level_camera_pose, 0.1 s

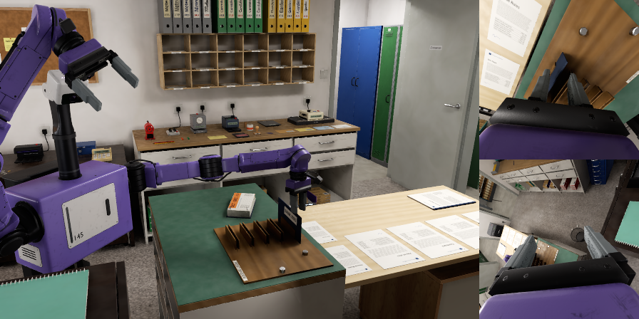R -272 105 847, 70 67 -24, -60 38 -70, 94. L 224 634 1387, 2 100 -7, -79 -3 -62, 36. Base. Camera 782, 0 30 96, 100 1 0
R432526462570567476440538430094 L556659597502600493421497438036 B500500500

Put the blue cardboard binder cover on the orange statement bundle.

L556662597502600493415498447036
